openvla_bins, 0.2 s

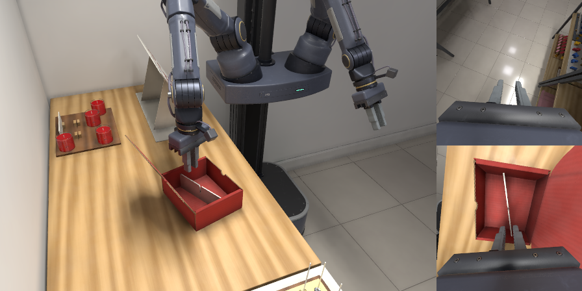R -77 56 987, -1 82 57, -67 42 -61, 16. L 508 -67 1099, 36 93 11, -78 36 -51, 26. Base. Camera 726, 0 -82 -58

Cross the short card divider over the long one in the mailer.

101 110 148 127 134 132 37 128 128 128 128 128 128 60 128 128 128
